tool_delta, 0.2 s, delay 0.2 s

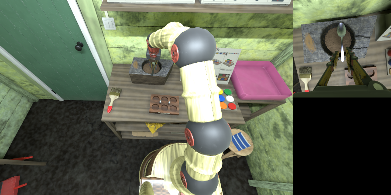R 53 709 693, 4 97 26, 99 0 -17, 26. Base. Head 2 60. Camera 1718, 0 86 50, 100 0 0

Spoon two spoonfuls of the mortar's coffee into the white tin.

R503500510500500501500 B500500500
